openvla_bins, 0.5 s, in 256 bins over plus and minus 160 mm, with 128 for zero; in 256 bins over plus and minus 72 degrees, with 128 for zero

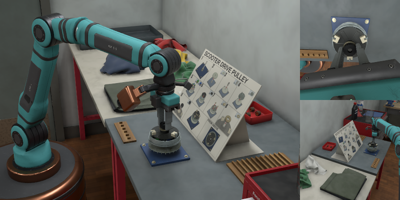R 50 83 1417, 1 91 42, 54 34 -77, 33. Base. Camera 786, -1 -91 -42

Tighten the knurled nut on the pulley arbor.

128 128 128 128 183 154 1 128 128 128
